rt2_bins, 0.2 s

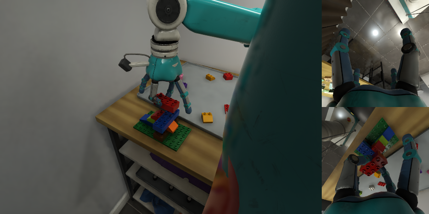R 294 -361 119, 1 0 -100, -5 -100 0, 25, tips 0 -18 122, 76 0 122, 0 20 123, -76 0 122. L 99 518 185, 0 0 -100, 0 -100 0, 126, tips 0 73 123, 73 0 123, 0 -73 123, -73 0 123. Base. Head -58 40. Camera 120 -72 375, 41 -65 -64, -85 -53 0

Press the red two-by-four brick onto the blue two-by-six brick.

0 128 128 128 128 128 128 234 128 128 128 128 128 128 128 128 128 128 128 128 128 128 128 128 128 128 0 128 128 128 128 128 128 128 128 128 128 128 128 128 128 128 128 128
